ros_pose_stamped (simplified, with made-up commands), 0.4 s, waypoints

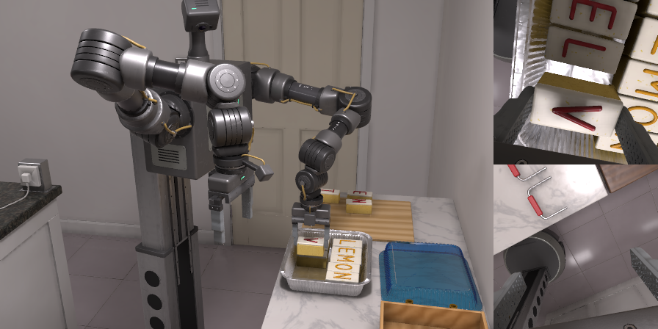R 412 -480 420, 0 0 -100, 0 -100 0, 110. L 384 43 110, 0 0 -100, 97 24 0, 80. Base. Camera 910 -1368 932, -43 83 -35, 89 45 -3
right_pose: {position: {x: 0.4123, y: -0.4804, z: 0.4195}, orientation: {x: -1.000, y: 0.000, z: 0.000, w: 0.000}}
right_gripper: {position: 0.1100}
left_pose: {position: {x: 0.3839, y: 0.0434, z: 0.1099}, orientation: {x: -0.615, y: -0.788, z: 0.001, w: 0.002}}
left_gripper: {position: 0.0805}
base: {forward: 0.0000, left: 0.0000, turn_left: 0.000}

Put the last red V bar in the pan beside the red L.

right_pose: {position: {x: 0.4122, y: -0.4808, z: 0.4194}, orientation: {x: -1.000, y: 0.000, z: 0.000, w: 0.000}}
left_pose: {position: {x: 0.3831, y: 0.0438, z: 0.0675}, orientation: {x: -0.615, y: -0.789, z: 0.001, w: 0.002}}
left_gripper: {position: 0.0797}
